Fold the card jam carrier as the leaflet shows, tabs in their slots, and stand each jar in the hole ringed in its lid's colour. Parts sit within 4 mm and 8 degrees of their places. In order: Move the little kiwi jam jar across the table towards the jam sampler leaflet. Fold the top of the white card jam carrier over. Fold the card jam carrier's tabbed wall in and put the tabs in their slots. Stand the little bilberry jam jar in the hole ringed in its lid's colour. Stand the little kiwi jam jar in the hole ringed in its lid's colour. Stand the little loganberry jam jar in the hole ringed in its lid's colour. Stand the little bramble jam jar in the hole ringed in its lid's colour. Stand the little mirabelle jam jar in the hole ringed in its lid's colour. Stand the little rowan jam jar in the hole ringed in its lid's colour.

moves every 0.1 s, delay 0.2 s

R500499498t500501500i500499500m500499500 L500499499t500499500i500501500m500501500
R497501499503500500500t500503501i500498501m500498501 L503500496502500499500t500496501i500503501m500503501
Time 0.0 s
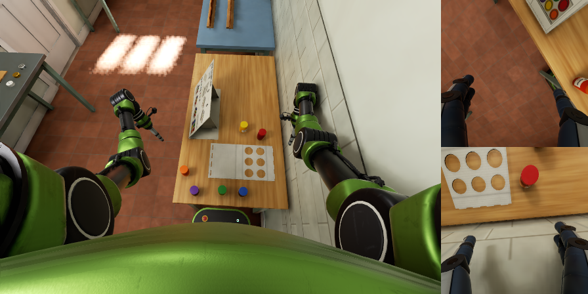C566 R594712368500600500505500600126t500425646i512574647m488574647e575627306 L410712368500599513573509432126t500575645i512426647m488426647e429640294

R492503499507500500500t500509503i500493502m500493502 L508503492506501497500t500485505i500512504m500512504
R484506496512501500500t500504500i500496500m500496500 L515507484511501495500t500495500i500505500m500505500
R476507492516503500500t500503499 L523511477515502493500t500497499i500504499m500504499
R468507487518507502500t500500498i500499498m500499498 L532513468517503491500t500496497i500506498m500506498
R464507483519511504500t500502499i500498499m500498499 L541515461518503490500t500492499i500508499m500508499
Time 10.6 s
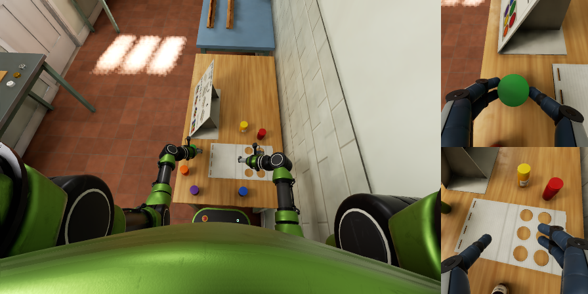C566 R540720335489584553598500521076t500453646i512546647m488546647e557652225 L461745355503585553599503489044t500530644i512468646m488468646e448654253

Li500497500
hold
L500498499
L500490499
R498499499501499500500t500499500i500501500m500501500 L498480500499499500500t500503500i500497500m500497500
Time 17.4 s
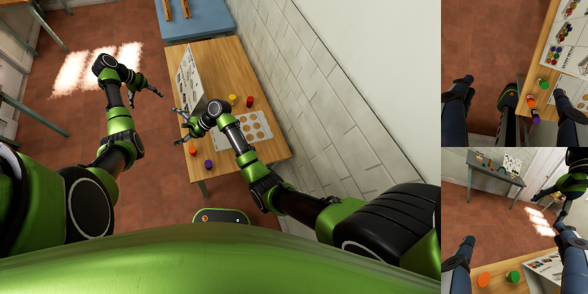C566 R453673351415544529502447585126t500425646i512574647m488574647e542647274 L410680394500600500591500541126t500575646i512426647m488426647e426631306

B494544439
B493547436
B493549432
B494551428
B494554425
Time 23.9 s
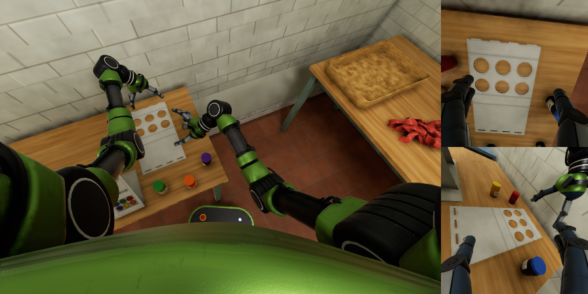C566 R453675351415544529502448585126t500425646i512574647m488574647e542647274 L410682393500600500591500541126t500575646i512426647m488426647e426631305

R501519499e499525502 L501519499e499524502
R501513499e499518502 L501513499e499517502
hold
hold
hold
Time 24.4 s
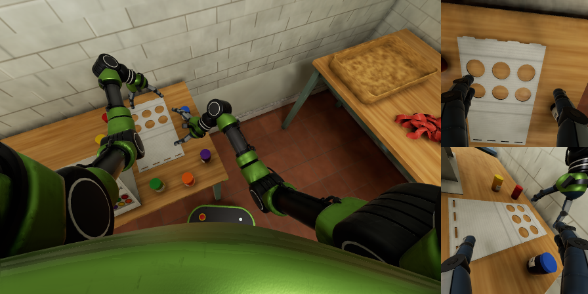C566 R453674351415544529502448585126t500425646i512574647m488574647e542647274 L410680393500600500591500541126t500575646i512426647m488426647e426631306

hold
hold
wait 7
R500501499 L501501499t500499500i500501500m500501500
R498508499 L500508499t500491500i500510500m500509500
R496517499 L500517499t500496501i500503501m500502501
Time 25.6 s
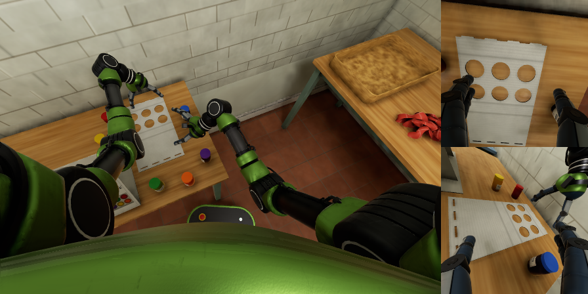C566 R453673351415544529502448585126t500425646i512574647m488574647e542647274 L410680394500600500591500541126t500575646i512426647m488426647e426631306

R493528499 L500529499t500490503i500507502m500507502
R491535499 L500538500t500497499i500503499m500504499
R491535499 L500541499t500492499i500509499m500509499
R492531499 L500539499t500494497i500508498m500507498
R495524499 L500531499t500492499i500510499m500509499
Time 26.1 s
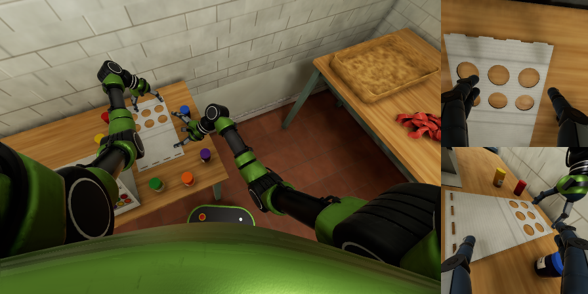C566 R451683351415544528502448585126t500425646i512574647m488574647e541647274 L410690394500600500591500541113t500565647i512435648m488435648e426631306

R498517498 L500522499t500490500i500511500m500511500
R500513498 L501514499t500488500i500512500m500512500
R500510499 L501510499t500489500i500512499m500512500
R501510499 L501510498t500489497i500512494m500511495
R500512500 L500511498t500488492i500512489m500512490
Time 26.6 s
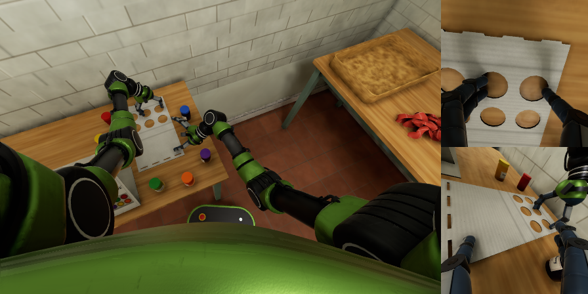C566 R449691351414543528502448585126t500425646i512574647m488574647e540646276 L410701394500600500591499540086t500553646i512450647m488450647e425629307

R500512500 L501511499t500487487i500513485m500514487
Lt500485487i500510489m500513488
Rt500497498 L499505499t500488491i500504494m500504494
Rt500496498 Lt500495495i500503498m500504496
R500510499 Lt500500499i500502499m500499500
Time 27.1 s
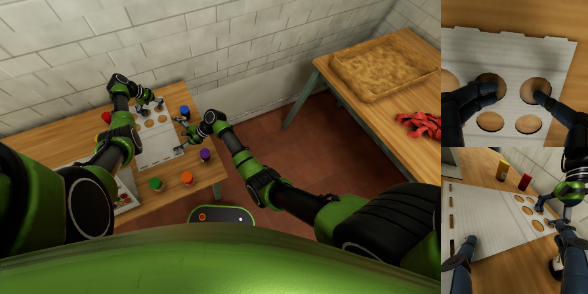C566 R448692352414544526502451587126t500427647i512574647m488574647e538645278 L409704394500600500591500541048t500534633i512469631m488468633e424628309

Rt500495498 Lt500494496i500507498m500506497
R500510499505501499500 L500500500t500498499i500501500m500502499
L500501500t500499500m500501500
Rt500494498 Li500497501m500499501
L500501500
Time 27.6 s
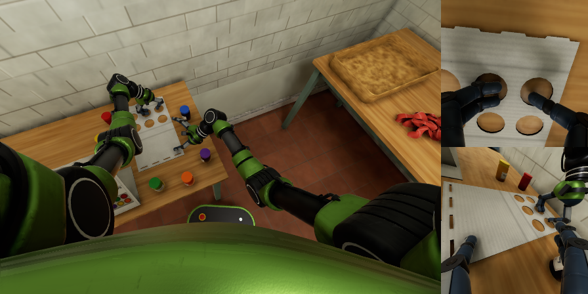C566 R448692352414544526502451587126t500427646i512574647m488574647e538645279 L409704394500600500591500541038t500528628i512474630m488472630e424628309

Rt500494498 L500501500
Rt500494497
Rt500493497 L500501499
hold
hold
hold
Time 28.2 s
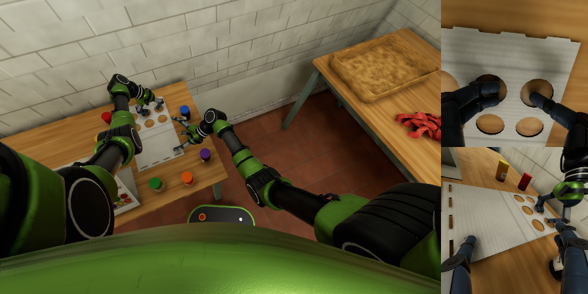C566 R448692352414544526502452588126t500426646i512574647m488574647e538645279 L409705394500600500591500541042t500530629i512471631m488471631e424628309

L500501500
Rt500493496 L500502500
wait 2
Rt500492497
Rt500492497
hold
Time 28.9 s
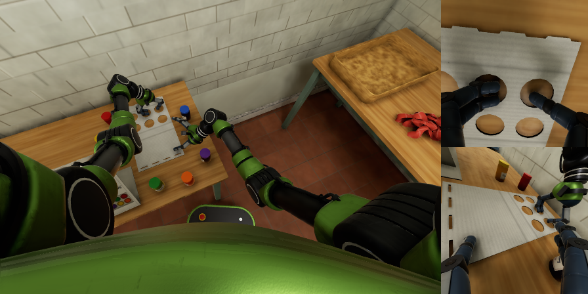C566 R448692352414544526502451587126t500426645i512574647m488574647e538645279 L409705395500600500591500540041t500530629i512471631m488471631e424628310

Rt500492496 Lt500501501
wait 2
Lt500496501i500505500m500505500
Rt500491496
Lt500495500i500505500m500505500
Lt500495500i500505500m500505500
R500510497 Lt500495500i500505500m500505500
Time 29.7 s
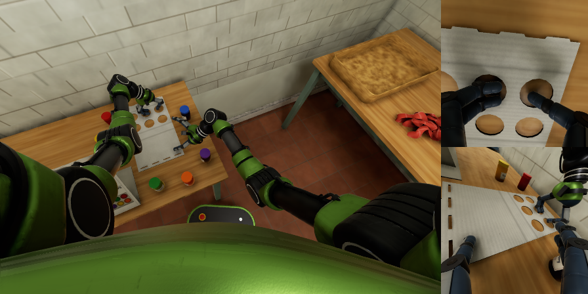C566 R448692352414543526502451587126t500425646i512574647m488574647e538645279 L409705395500600501591500540035t500527630i512475631m488475631e424628310

Lt500495500i500505500m500505500
Lt500495500i500501500m500500499
Lt500496501i500499500
Lt500496501m500498500
Lt500496501m500499500
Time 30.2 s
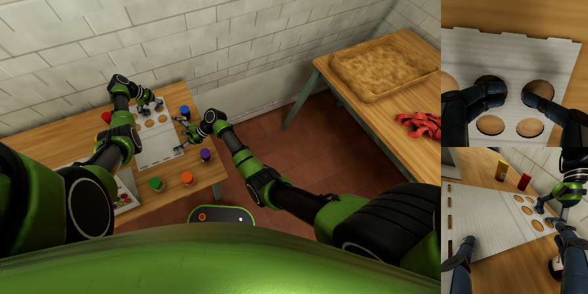C566 R448692352414544526502451587126t500425646i512574647m488574647e538645279 L409705395500600500591500541024t500520629i512479631m488479631e424628309

Lt500495500
Rt500491495 Lt500495500
Lt500495500
Lt500496501
Lt500496501
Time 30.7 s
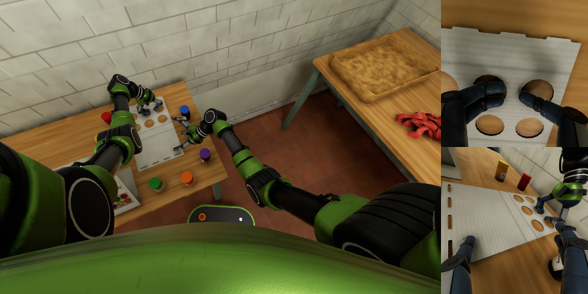C566 R448692352414543526502451587126t500425646i512574647m488574647e538645279 L409705395500600500591500541019t500514629i512478631m488477631e424628309

Lt500497498i500504499m500503499
Lm500504499
Lt500496497i500506498m500505498
hold
Rt500491496 Lt500495497m500505498
Lt500494497i500506498
Lm500506498
Lt500493496
hold
L500501499500501500500t500492495i500507497m500507497
R500513497 L500498498502501501500
R500515497 L500493498504501502500t500491495i500508497m500508497
L501487497508501504500
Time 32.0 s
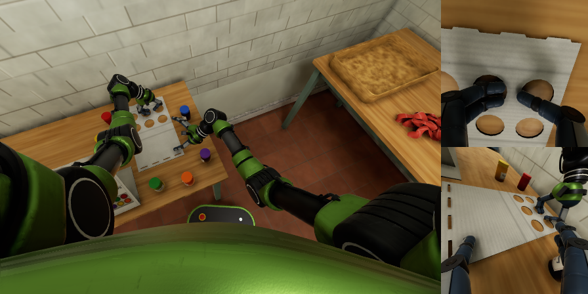C566 R448692352414543526502451587126t500425645i512574647m488574647e538645279 L409705395500600500591500540017t500512629i512479631m488478630e424628309

L501481496512500505500t500490494i500509496m500509497
Rt500491496 L502477494517500507500
L503472492520500508500t500489493i500510496m500510496
L505470490522501509500
L506469487522501510500t500488492i500511495m500510495
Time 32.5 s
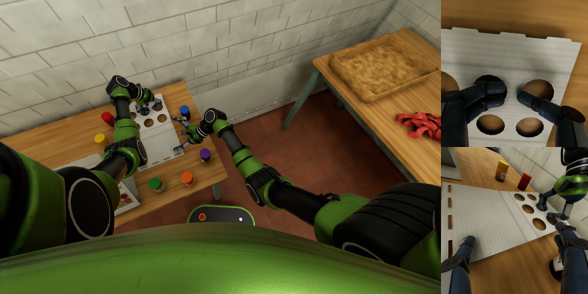C566 R448692352414543525502452588126t500425646i512574647m488574647e538644279 L409700394494599513592500540016t500512629i512479631m488478631e428636300

L507470485522501510500
L507470483523500510500t500487492m500511495
L508471481523500510500
L509473479523500510500t500486490i500512494m500512494
L510475478523501510500
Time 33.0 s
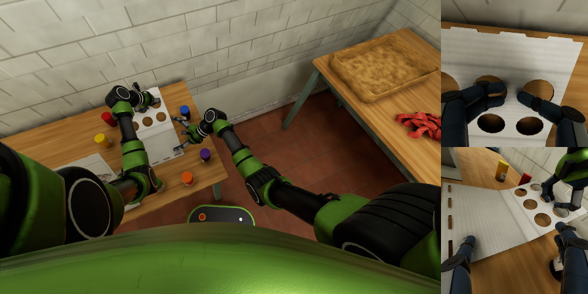C566 R448692352414544525502453588126t500425646i512574647m488574647e538644279 L411688391481589542592500540016t500512629i512479631m488479631e436648280

Rt500490495 L511477477522501510500
L511479475522501510500t500485489i500513494m500513493
L512481474522500510500
L513483472523500510500
L513485471523501510500
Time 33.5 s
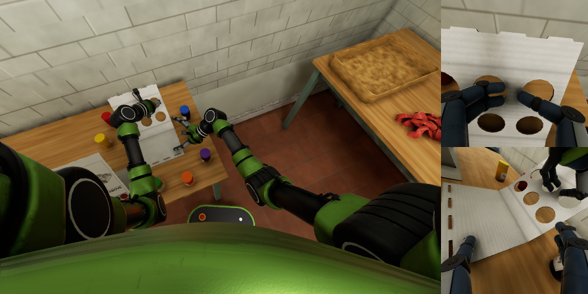C566 R448692352414543525502453588126t500425646i512574647m488574647e538644280 L414677383470567568592500540016t500512629i512479630m488479631e444653259

R500514497 L513487470523501510500
Rt500489495 L513490471522500510500
L511493475518500508500
L508496480514500506500
L505499487508500504500
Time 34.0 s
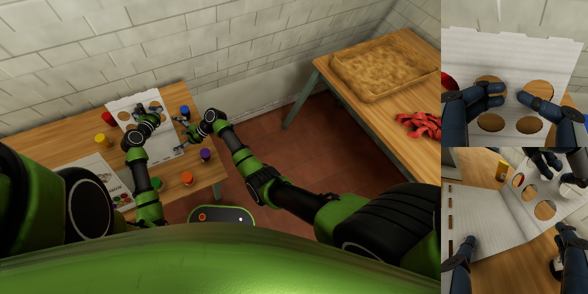C565 R448692353414543525502452588126t500425646i512574647m488574647e538644280 L419670373463537585592500540016t500512629i512479630m488478631e452653238

Rt500489494
hold
hold
Rt500489494
hold
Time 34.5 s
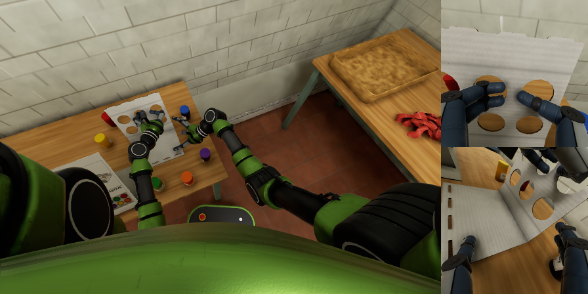C565 R448692353414543526502452588126t500425646i512574647m488574647e538644280 L421668368461524589592500540016t500512629i512479630m488479631e454652230

Lt500491495i500511497m500512495
Lt500502509i500499509m500499508
Lt500529520i500474518m500475517
L500502500t500554518i500452516m500453516
Lt500555508i500451507m500451507
Lt500537499
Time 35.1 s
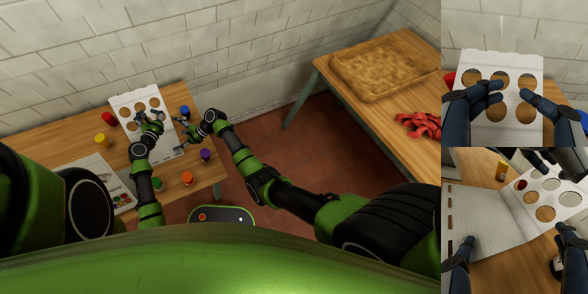C565 R448692353414543526502452588126t500425645i512574647m488574647e538644280 L421668368461524589592500540040t500524643i512468644m488468644e454652230

Lm500486497
Lt500509498
hold
L497500504498500499500t500503499i500499500
L494501510495500498500
